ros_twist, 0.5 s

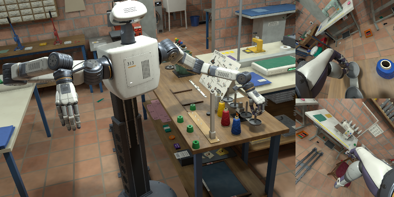R 358 -419 476, 0 -1 -100, 96 -29 0, 96, tips 15 -12 123, 21 106 124, 4 106 125, -13 107 122, -28 104 102. L 387 601 117, 0 0 -100, -100 -7 0, 3, tips 16 -38 124, 24 -55 125, 6 -57 125, -9 -40 58, -21 -40 53. Base. Camera 1294 -637 976, -78 45 -44, 54 84 -10

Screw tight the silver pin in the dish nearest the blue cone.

right_twist: {linear: {x: 0.000, y: 0.000, z: 0.000}, angular: {x: 0.00, y: 0.00, z: 0.00}}
right_gripper: {position: 0.096}
right_thumb: {thumb_x: 0.000, thumb_y: 0.000, thumb_z: 0.000}
right_index: {index_x: 0.000, index_y: 0.000, index_z: 0.000}
right_middle: {middle_x: 0.000, middle_y: 0.000, middle_z: 0.000}
right_ring: {ring_x: 0.000, ring_y: 0.000, ring_z: 0.000}
right_little: {little_x: 0.000, little_y: 0.000, little_z: 0.000}
left_twist: {linear: {x: -0.001, y: 0.001, z: -0.001}, angular: {x: 0.01, y: 0.00, z: -1.81}}
left_gripper: {position: 0.000}
left_thumb: {thumb_x: -0.002, thumb_y: 0.001, thumb_z: 0.000}
left_index: {index_x: 0.000, index_y: 0.000, index_z: 0.000}
left_middle: {middle_x: 0.000, middle_y: 0.000, middle_z: 0.000}
left_ring: {ring_x: -0.002, ring_y: -0.002, ring_z: -0.002}
left_little: {little_x: -0.001, little_y: -0.002, little_z: -0.003}
cmd_vel: {linear: {x: 0.000, y: 0.000}, angular: {z: 0.000}}
